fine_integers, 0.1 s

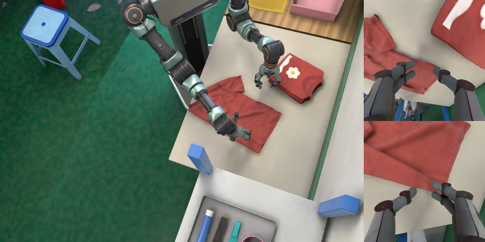R 636 -49 88, 9 27 -96, 58 77 27, 30, tips 0 -24 146, 12 23 147, -12 22 147. L 477 172 112, 21 -19 -96, 59 81 -3, 35, tips 0 26 146, 12 -25 147, -12 -26 147. Base. Camera 1003 -247 1695, -33 -1 -94, 43 89 -16
63555,-4944,8775,9688,29485,4551,2978,0,-2425,14580,1152,2298,14693,-1152,2227,14706,47733,17214,11206,8838,27390,-1727,3509,0,2645,14591,1152,-2537,14701,-1152,-2612,14701,0,0,0

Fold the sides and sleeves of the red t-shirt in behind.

63545,-4996,8782,9684,29487,4584,2991,0,-2397,14576,1151,2235,14683,-1151,2163,14696,47720,17154,11225,8840,27399,-1701,3478,0,2568,14585,1151,-2465,14691,-1152,-2628,14697,199,-1645,369
